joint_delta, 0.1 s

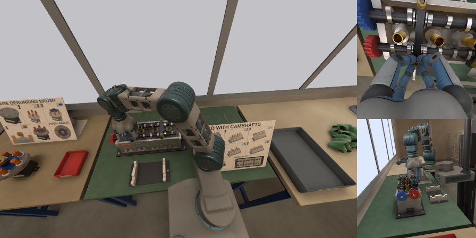R joints -1 -62 25 86 0 69 -166, 412 384 178, 0 0 -100, -65 -76 0, 10, tips 0 -14 159, 15 0 158, 0 15 158, -17 0 158. Torso joints 574. Base. Head -6 49. Camera 18 155 743, 66 -7 -75, -10 -99 0

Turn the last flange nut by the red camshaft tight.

R498503498503499498672490t500522485i469500477m500468477r532500478 B500500500 E499500
